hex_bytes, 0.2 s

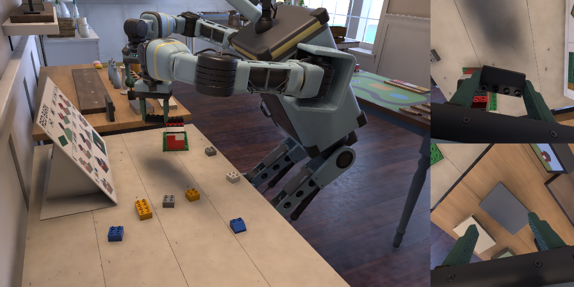R -310 382 1372, 0 100 -1, -100 0 7, 77. L -190 413 1032, 0 100 1, -100 0 9, 62. Base. Camera 561, 1 44 90, 100 -3 0

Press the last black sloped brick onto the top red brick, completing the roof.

8008008008008008004BC800800800800800800853750666885
